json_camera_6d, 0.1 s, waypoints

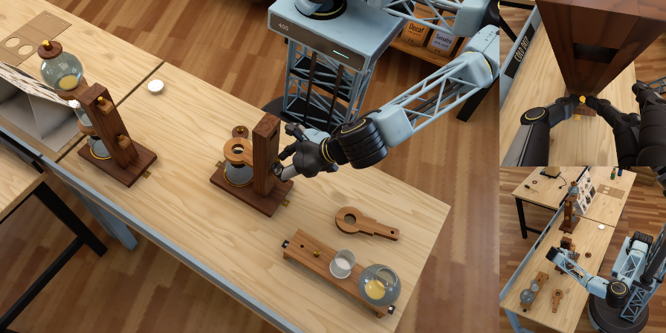R 85 -15 1052, -53 12 84, 49 -77 41, 9, tips 0 -18 176, 30 95 176, 0 14 178, -30 101 174. Camera 1116, -2 -52 -86
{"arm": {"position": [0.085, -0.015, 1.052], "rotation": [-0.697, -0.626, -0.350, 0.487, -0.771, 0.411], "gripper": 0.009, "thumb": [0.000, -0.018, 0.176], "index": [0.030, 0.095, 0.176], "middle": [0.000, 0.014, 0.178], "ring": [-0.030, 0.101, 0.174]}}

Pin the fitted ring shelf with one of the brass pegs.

{"arm": {"position": [0.079, -0.016, 1.059], "rotation": [-0.696, -0.618, -0.366, 0.475, -0.779, 0.410], "gripper": 0.000, "thumb": [0.000, -0.010, 0.173], "index": [0.030, 0.096, 0.176], "middle": [0.000, 0.003, 0.174], "ring": [-0.030, 0.101, 0.174]}}
